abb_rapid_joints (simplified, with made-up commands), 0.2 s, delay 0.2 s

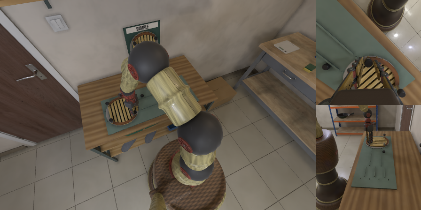R joints -15 16 40 95 0 28 150, 526 136 75, 1 0 -100, -70 71 0, 36. Torso joints 243. Camera 40 166 938, 46 -21 -86, -41 -91 0
MoveAbsJ [-15.2,16.2,40.2,94.9,0.4,28.0,150.5], v10, fine, tool0;
g_MoveTo 35.7;
Set_torso [243.0];

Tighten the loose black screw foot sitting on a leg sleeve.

MoveAbsJ [-15.2,15.9,40.4,95.1,0.4,27.7,104.2], v10, fine, tool0;
